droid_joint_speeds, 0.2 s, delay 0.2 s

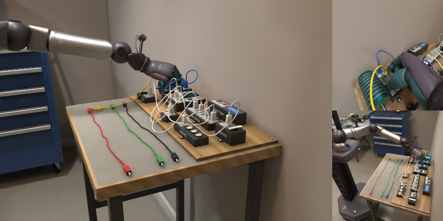R joints -64 95 -79 77 80 18 62, 743 201 886, 61 26 -75, 56 -81 18, 0, tips 19 39 122, 16 59 125, 7 45 63, -10 43 56, -22 42 51. Torso joints 698. Base. Camera 265 -842 1190, 36 87 -34, 92 -39 -2

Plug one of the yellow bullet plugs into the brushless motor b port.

[-0.11, 0.40, -0.45, -0.15, -0.58, 0.40, 1.16, 1.00, 0.000, 0.000, 0.000, 0.000, 0.000, 0.000, 0.000, 0.000, 0.000, 0.000, 0.000, 0.000, 0.000, 0.000, 0.000, 0.003, 0.000, 0.000, 0.00]
